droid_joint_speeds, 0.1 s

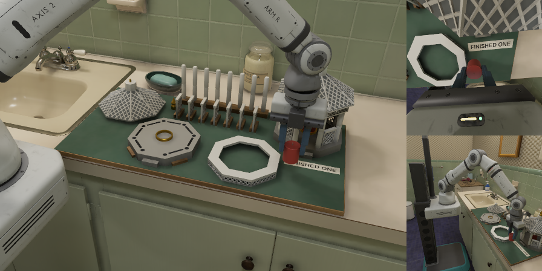R joints 55 49 84 0 46 -58, 421 -512 888, 1 -1 -100, 5 -100 1, 35. Torso joints 534. Base. Camera -342 -561 1413, 78 27 -56, 34 -94 2

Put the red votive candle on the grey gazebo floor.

[-0.26, -0.43, 0.76, 0.00, -0.33, 0.26, 0.71, 0.000, 0.000, 0.000, 0.00]
